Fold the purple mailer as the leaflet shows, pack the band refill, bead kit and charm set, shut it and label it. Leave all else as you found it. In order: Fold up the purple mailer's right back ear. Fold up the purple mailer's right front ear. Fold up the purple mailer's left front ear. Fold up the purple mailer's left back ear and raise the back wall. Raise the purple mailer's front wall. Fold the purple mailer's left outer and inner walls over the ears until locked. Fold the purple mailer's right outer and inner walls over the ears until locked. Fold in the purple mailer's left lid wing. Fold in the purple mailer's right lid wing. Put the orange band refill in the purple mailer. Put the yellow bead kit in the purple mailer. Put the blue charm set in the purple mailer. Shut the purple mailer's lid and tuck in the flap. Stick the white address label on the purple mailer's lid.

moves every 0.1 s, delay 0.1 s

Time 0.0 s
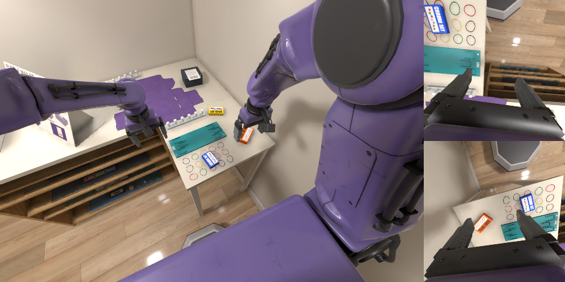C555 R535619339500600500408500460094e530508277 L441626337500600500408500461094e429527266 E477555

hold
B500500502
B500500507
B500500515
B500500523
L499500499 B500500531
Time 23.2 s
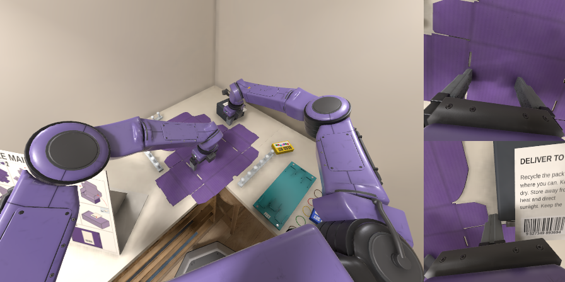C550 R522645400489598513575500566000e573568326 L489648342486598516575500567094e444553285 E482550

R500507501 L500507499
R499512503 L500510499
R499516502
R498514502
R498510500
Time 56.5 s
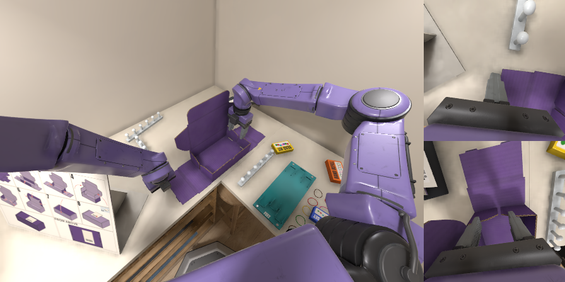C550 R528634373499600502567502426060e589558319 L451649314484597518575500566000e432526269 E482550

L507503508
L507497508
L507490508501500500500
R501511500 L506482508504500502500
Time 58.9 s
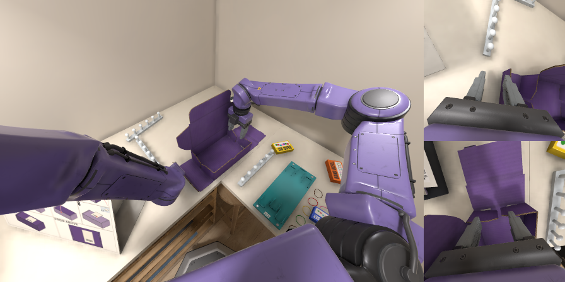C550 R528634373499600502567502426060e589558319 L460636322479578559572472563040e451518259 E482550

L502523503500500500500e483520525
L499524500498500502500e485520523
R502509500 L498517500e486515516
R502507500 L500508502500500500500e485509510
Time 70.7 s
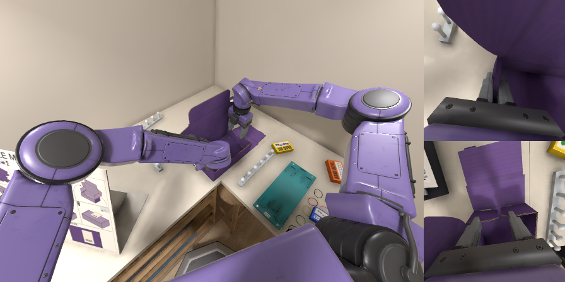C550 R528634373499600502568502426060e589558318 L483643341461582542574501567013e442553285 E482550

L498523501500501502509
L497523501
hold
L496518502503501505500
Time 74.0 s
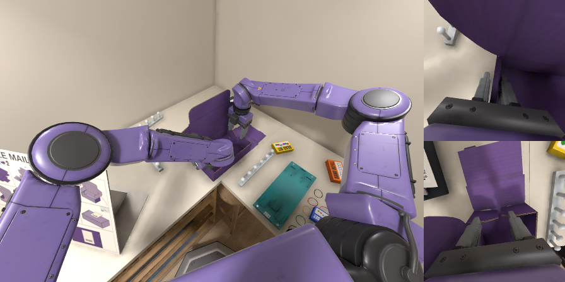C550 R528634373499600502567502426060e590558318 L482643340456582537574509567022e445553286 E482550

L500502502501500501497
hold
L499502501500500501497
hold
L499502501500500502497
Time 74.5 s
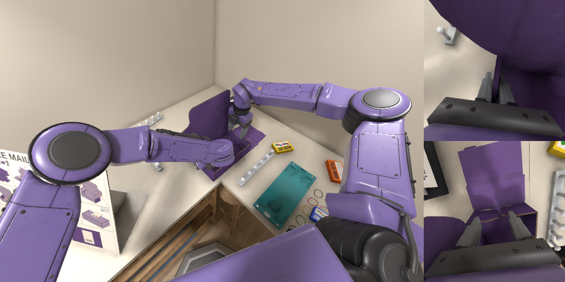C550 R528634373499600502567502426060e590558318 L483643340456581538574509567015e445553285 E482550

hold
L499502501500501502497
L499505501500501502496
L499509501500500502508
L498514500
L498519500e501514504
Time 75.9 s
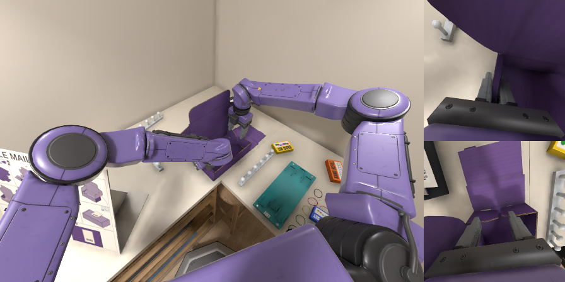C550 R528634374499600502567502426060e589558319 L483645340459584535574507567015e442556287 E482550

L497514502503501507526
L497515502
L497515503
hold
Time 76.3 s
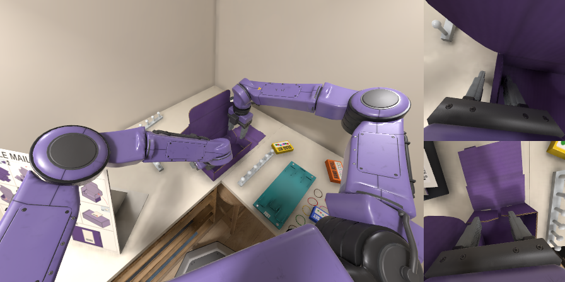C550 R528634374499600502567502426060e589558319 L483645340460585535574508567041e442557287 E482550

L498515504
L499515505e512511502
hold
hold
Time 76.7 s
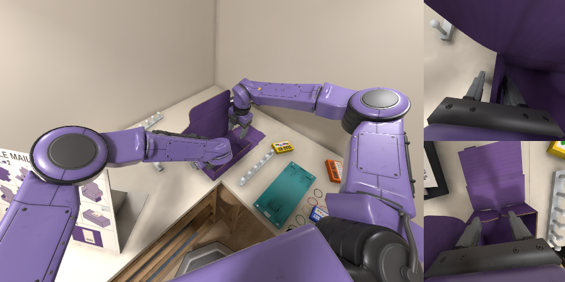C550 R529634374499600502567502426060e590558319 L484646341460585535575508566041e442557288 E482550

hold
hold
L496514504504500513500e522509501
L494514504503500517500e528511501
L494514504503500517500e526512501
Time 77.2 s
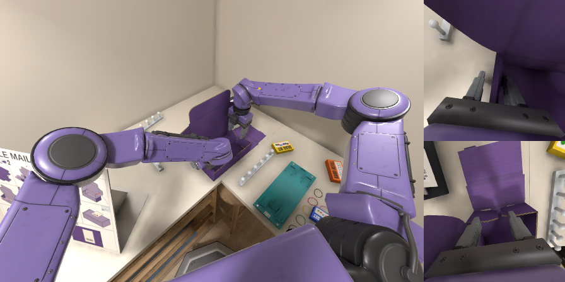C550 R529634374499600502567502426061e590558319 L484646341460585535575508566041e441558288 E482550

hold
L496516504505499511500
hold
hold
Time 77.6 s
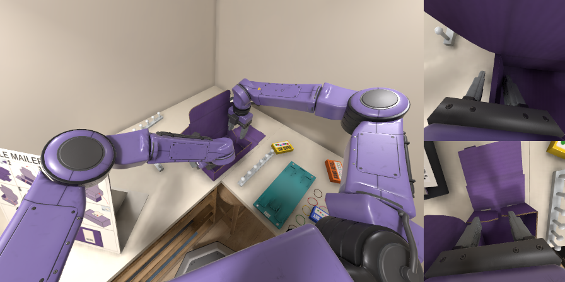C550 R529634374500600502567502426061e590558320 L483645341455583534575514564041e443560288 E482550

L497517504506499509497
L497517504505499509496
L497517504505498509497
hold
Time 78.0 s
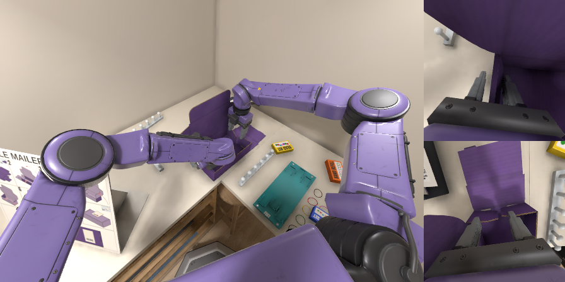C550 R529634374499600502567502426061e590558320 L483645341455583535576514564036e443560288 E482550

L496517503505498510497
hold
L495517503505497510497
hold
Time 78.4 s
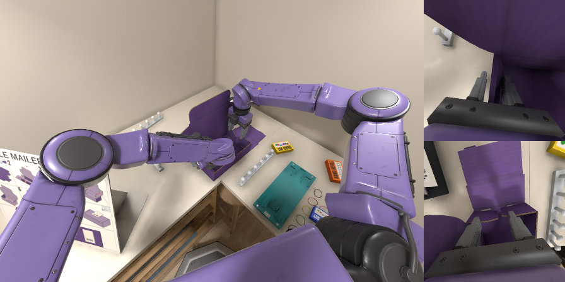C550 R529634374499600502567502426061e590558319 L483645341456583535576514563033e443560288 E482550

hold
L495516502504496511497
hold
L495516502504496511500
hold
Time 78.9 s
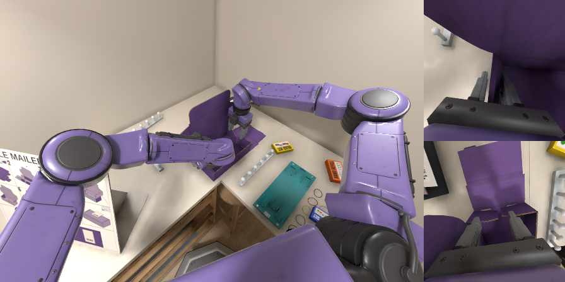C550 R529634374499600502567502426061e590558319 L484645341457583536577513563031e443560288 E482550

hold
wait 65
L493516500505493510500
L491515499505490510500e519511501
L490515497504488511500e520515502
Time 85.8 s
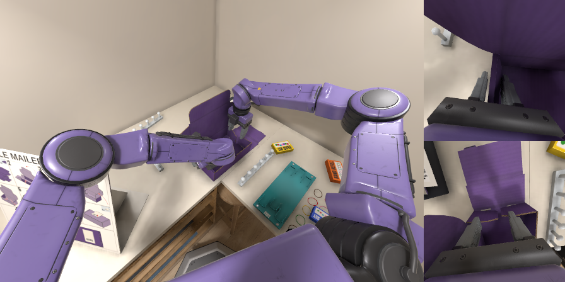C550 R529634374499600502567502426061e590558319 L484645341456583535576513563031e443560288 E482550

L489515496504487511500e519515502
L489515496503487512504e520514501
L488516496503488512500e523512501
L489517497e524509500
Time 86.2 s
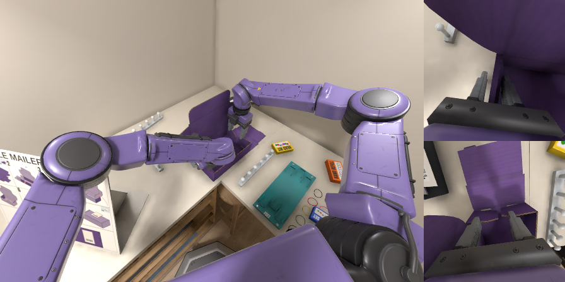C550 R528634373499600502568502426060e589558319 L483645340455583532571512569030e441563288 E482550

L490517498503494512500
L490518499503497512500
L491518500502499512500
hold
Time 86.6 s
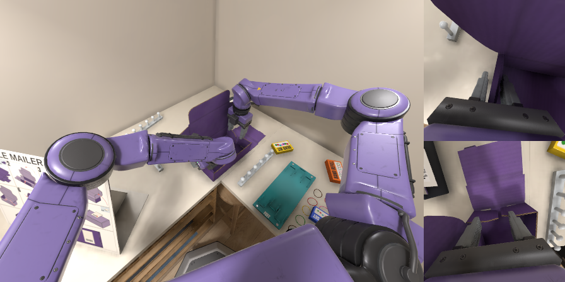C550 R528634373499600502568502426060e589558319 L483645340454583532570512571029e442563288 E482550

hold
hold
L490511499
L490504499503496511500
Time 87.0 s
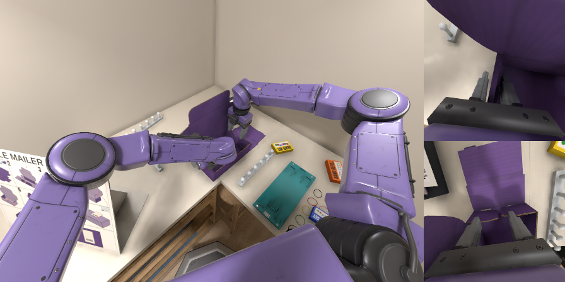C550 R528634373499600502568502426060e589558319 L483645340453582532570513570028e442563289 E482550

L489502498503495510500
L490503499504495509500
L492509500
L493514500
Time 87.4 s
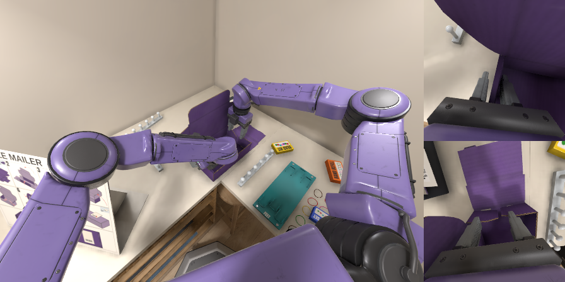C550 R528634373499600502568502427060e589558318 L482644339449580530567516572027e444561288 E482550

L494518501
L494520501
L495521501502498506500
Le512513501
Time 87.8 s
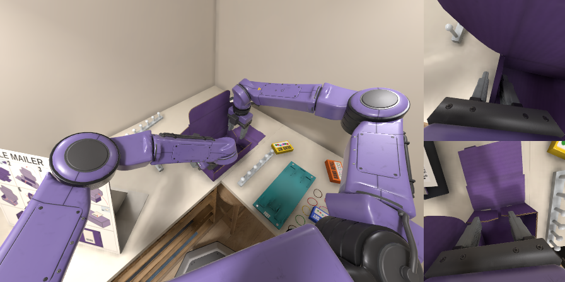C550 R528634374499600502568502427060e589558319 L482645340450581530567514573027e444562289 E482550

L494520502
L494519502503497509500e514517502
hold
hold
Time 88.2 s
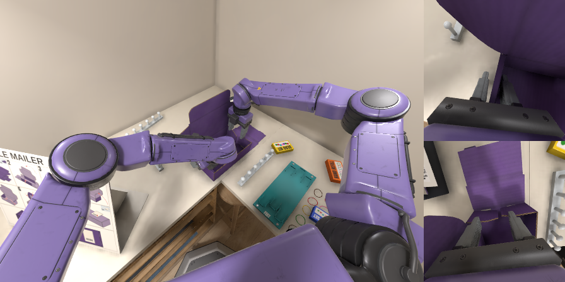C550 R528634374499600502568502426060e589558320 L482645340451582529567514573027e443564289 E482550

hold
hold
R502509500 L494516502
R502507500 L494514503504498510510
R502506500 L495514504504501510500
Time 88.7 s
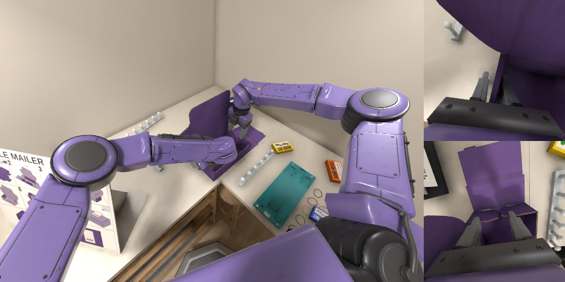C550 R528634374500600502568502426061e589558319 L482645339451582529567514573027e442565289 E482550

R502504501 L496514505504502509500
L495515503504498509490
L493515500505492509500
L493515500505491509500
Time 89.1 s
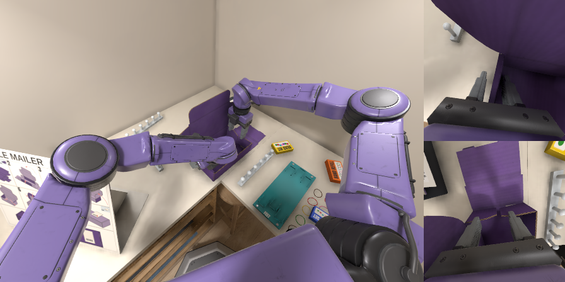C550 R529633373500600501568501426060e589558319 L482645339450582529568516572028e442565289 E482550

L494516501505494509500
R501505502 L496516504505500509500
L497516506504504510500
L495516504504500510500
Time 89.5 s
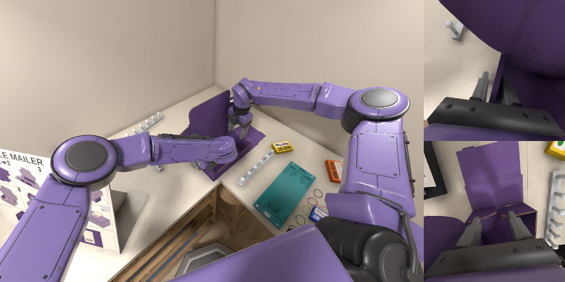C550 R529634373500600501568500426060e589558319 L482645339451582529567515573027e442565289 E482550

L493516501504494510500
L492515500505493509500
L493515502505496509500
L494515503505498509500
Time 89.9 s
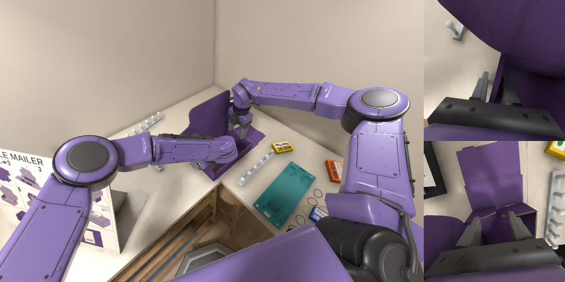C550 R529634373500600500568500426060e589558319 L482645339450582527566515574028e442565289 E482550

hold
hold
L493515502505498509532
L494515503505499509500
L497515506505505509500
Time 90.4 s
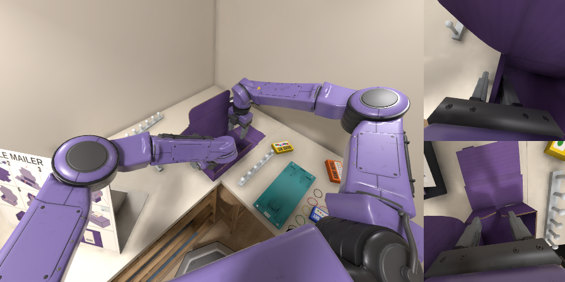C550 R529633373500600500568500426060e589558319 L482645339450582527566515574036e442565289 E482550

L500515511505512509500
L504515514506518508500
L505515515506519508500
L502515512506515508500
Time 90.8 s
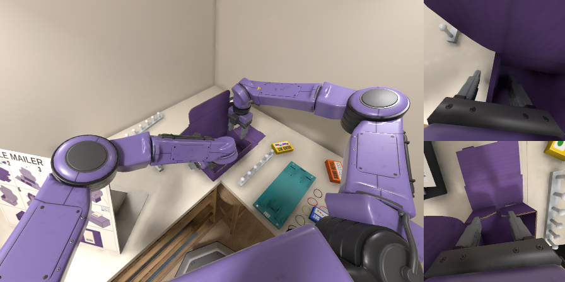C550 R529633373500600501568500426060e589558319 L483645341453582532573516567060e442565289 E482550

hold
hold
L495515505507501507500
hold
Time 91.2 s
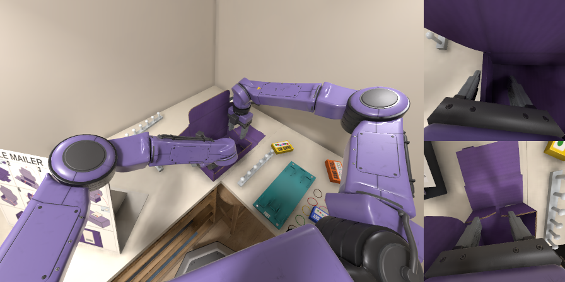C550 R528633373500600500568500426060e589558319 L485645342456582537580517557060e442564289 E482550

hold
R500507502 L492511503507497506478
R500508503 L490506501507495505500
L490502500508493502500
L494498501510495498500
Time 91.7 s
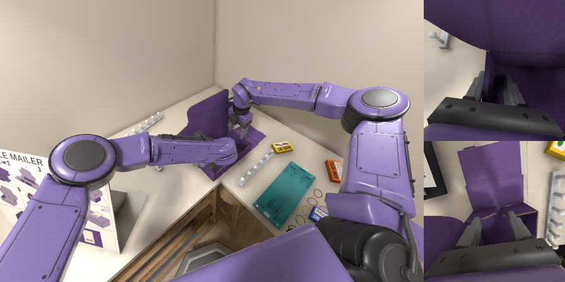C550 R529633373500600501568501426060e589558319 L484645342455582536578517560039e442564289 E482550

L495494501511495494500
L496492500510496492500
L497493500507498494500
hold
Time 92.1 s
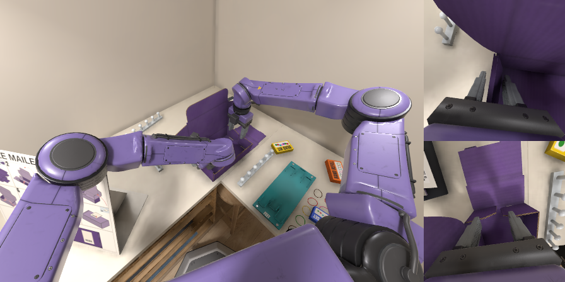C550 R528633373500600501568501426060e589558318 L483643341457582539574507567038e437563288 E482550

hold
hold
hold
hold
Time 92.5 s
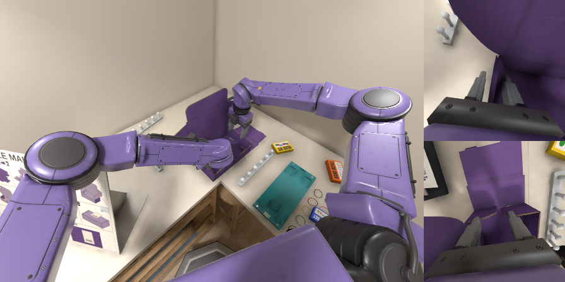C550 R528633373499600501568501426060e589558318 L483641340459581542574502567038e435562287 E482550

hold
hold
L499502501
hold
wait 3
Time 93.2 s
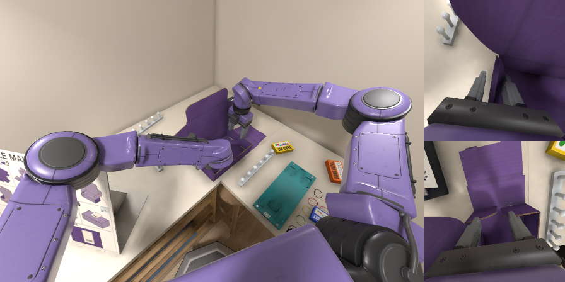C550 R528633373499600501568502426060e589558318 L483641340459581542574502567038e435562288 E482550

Le506490498
Le513481496
Le519474494
L500502501500500500500e521472492
Le517478493
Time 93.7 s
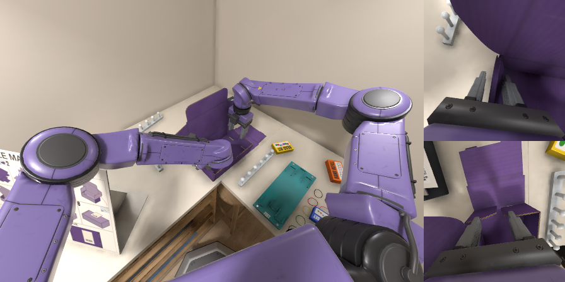C550 R529633373499600502567502426060e589558318 L483641340459581542574502567038e438557287 E482550

hold
hold
hold
hold
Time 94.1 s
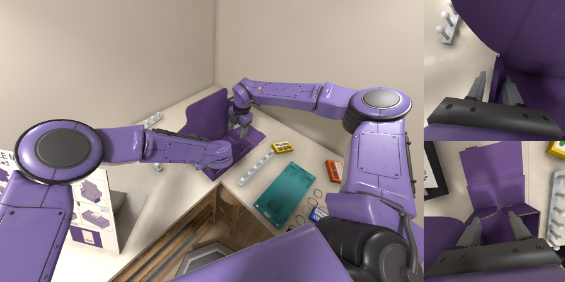C550 R528633373499600502568502426060e589558318 L483642340459581542574502567038e443551285 E482550

R500509500 L498506501499501501462
L497510501498501502500
L497512500
L496513500
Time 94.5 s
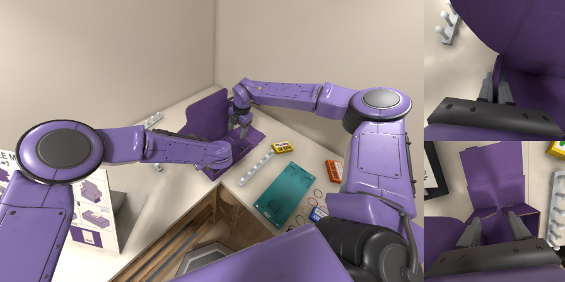C550 R528633373499600502567502426060e589558319 L483642341459581543574502567012e443552285 E482550

hold
hold
hold
L496517500498501502509
L496520500
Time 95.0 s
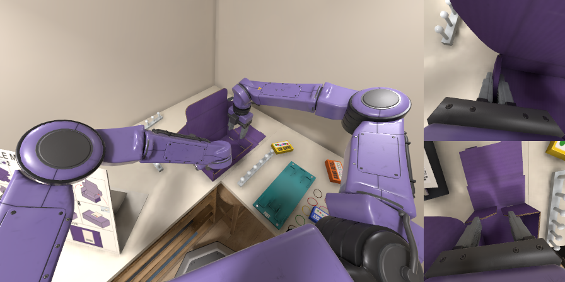C550 R528633373499600502567502426060e589558319 L483643341460581543575502566014e443552286 E482550

L496522500498500502509
L496522500
L495519500
hold
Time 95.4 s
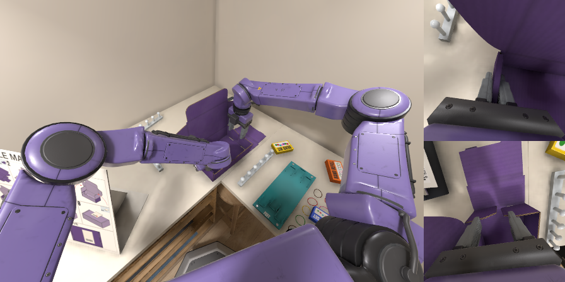C550 R528633373499600502567502426060e589558319 L483645340462583540575503566015e442554286 E482550

hold
hold
R502498503498497499480 L495513502504501505490
R506489506499493499500 L495511503504501504500
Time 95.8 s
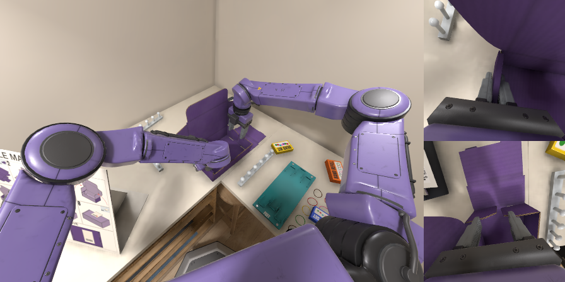C550 R528633373499600502567502426057e589558319 L483646340462584539575503566014e441555287 E482550

R514485516501483499500 L496509504505500504500
R522486524504473499500 L496507504505500505493
R527494531506465499500 L496507504504500505493
R530498535506462499500 L496507504504501505494
